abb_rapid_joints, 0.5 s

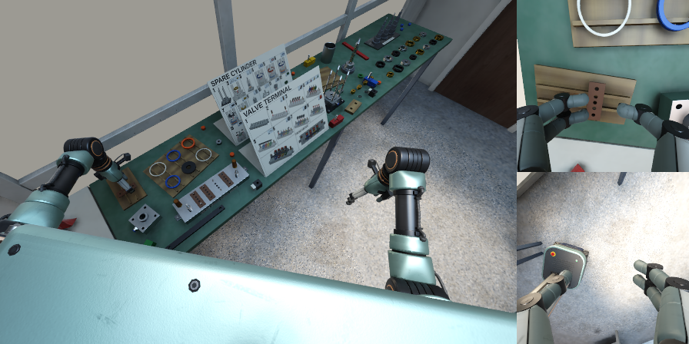R joints 9 12 100 13 -108 71, 458 -300 123, 0 0 -100, 35 -94 0, 88, tips 0 -53 146, 12 52 147, -12 52 147. L joints 3 47 68 48 -78 41, 398 582 54, 0 0 -100, -54 -84 0, 35, tips 0 26 129, 12 -25 131, -12 -25 131. Torso joints 893. Base. Camera 119 13 788, 50 8 -86, 17 -99 0
T_ROB_R: MoveAbsJ [8.8,12.3,99.6,12.8,-108.1,71.4], vmax, fine, tool0;
T_ROB_R: g_MoveTo 88.0;
T_ROB_R: Set_thumb [0.0,-53.4,145.8];
T_ROB_R: Set_index [11.5,51.6,146.7];
T_ROB_R: Set_middle [-11.5,51.7,146.9];
T_ROB_L: MoveAbsJ [2.8,47.2,67.9,48.3,-77.6,40.6], vmax, fine, tool0;
T_ROB_L: g_MoveTo 34.7;
T_ROB_L: Set_thumb [0.0,26.4,129.3];
T_ROB_L: Set_index [11.5,-25.4,130.8];
T_ROB_L: Set_middle [-11.5,-25.4,130.8];
Set_torso [892.7];
Set_base [0.0,0.0,0.0];

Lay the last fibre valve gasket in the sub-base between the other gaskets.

T_ROB_R: MoveAbsJ [8.8,12.2,99.7,12.7,-108.1,71.4], vmax, fine, tool0;
T_ROB_R: g_MoveTo 88.2;
T_ROB_R: Set_thumb [0.0,-53.6,145.7];
T_ROB_R: Set_index [11.5,51.4,146.6];
T_ROB_R: Set_middle [-11.5,51.5,146.8];
T_ROB_L: MoveAbsJ [3.1,48.8,64.3,50.2,-75.5,31.5], vmax, fine, tool0;
T_ROB_L: g_MoveTo 34.6;
T_ROB_L: Set_thumb [0.0,25.7,129.3];
T_ROB_L: Set_index [11.5,-25.5,130.7];
T_ROB_L: Set_middle [-11.5,-25.5,130.7];
Set_base [0.3,0.0,0.0];
